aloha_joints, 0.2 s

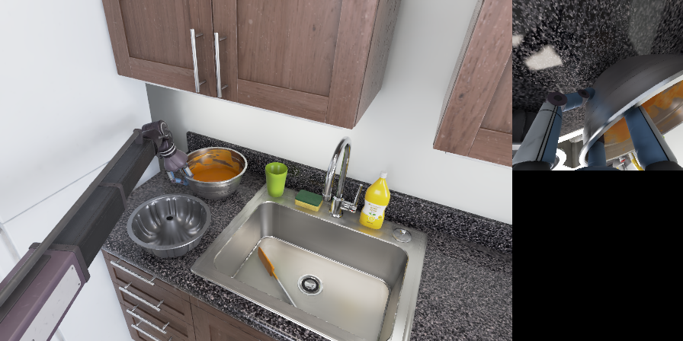R joints -23 195 225 -19 -79 62, 914 282 983, 30 -23 -93, 74 -56 37, 0, tips 0 -12 145, 5 2 145, -5 1 146. Torso joints 732. Camera 92 -447 1759, 73 39 -56, 48 -88 1
[-0.403, 0.195, 0.225, -0.336, -1.387, 1.088, 0.00, 0.000, -0.012, 0.145, 0.005, 0.002, 0.145, -0.005, 0.001, 0.146, 0.732]

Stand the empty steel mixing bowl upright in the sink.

[-0.400, 0.196, 0.226, -0.331, -1.388, 1.085, 0.20, 0.000, 0.012, 0.130, -0.023, -0.014, 0.119, 0.025, -0.014, 0.118, 0.749]
